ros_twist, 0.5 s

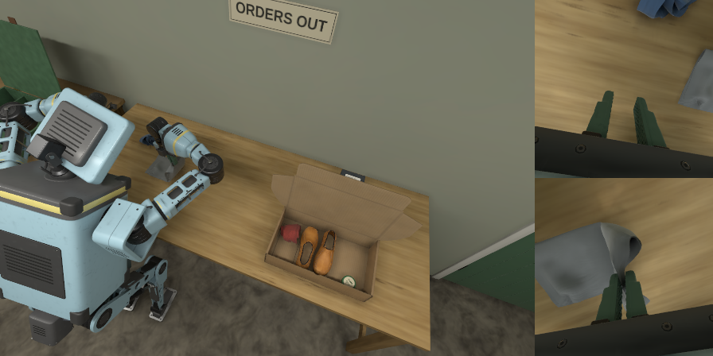R 486 -145 102, -2 -11 -99, -20 -97 11, 7. L 504 161 139, -1 0 -100, -9 -100 0, 28. Base. Camera -200 -740 1071, 60 11 -79, 26 -96 6

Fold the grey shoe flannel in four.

right_twist: {linear: {x: 0.005, y: 0.029, z: 0.010}, angular: {x: -0.06, y: 0.01, z: 0.00}}
right_gripper: {position: 0.006}
left_twist: {linear: {x: 0.000, y: 0.000, z: 0.000}, angular: {x: 0.00, y: 0.00, z: 0.00}}
left_gripper: {position: 0.028}
cmd_vel: {linear: {x: 0.000, y: 0.000}, angular: {z: 0.000}}
